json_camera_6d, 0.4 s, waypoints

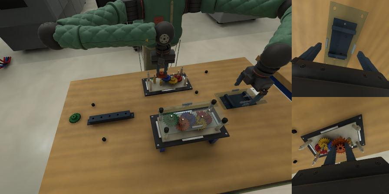R 85 -132 700, 5 61 79, -100 7 1, 27. L 482 -23 640, 5 61 79, 15 78 -61, 110. Camera 587, -5 -61 -79
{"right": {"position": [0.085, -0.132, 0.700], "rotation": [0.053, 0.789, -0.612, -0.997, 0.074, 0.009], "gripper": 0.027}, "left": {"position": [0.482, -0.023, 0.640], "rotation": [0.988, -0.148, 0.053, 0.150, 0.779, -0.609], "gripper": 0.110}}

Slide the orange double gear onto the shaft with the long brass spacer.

{"right": {"position": [0.086, -0.113, 0.724], "rotation": [0.053, 0.789, -0.612, -0.997, 0.073, 0.008], "gripper": 0.000}, "left": {"position": [0.482, -0.023, 0.640], "rotation": [0.988, -0.147, 0.054, 0.149, 0.779, -0.609], "gripper": 0.110}}
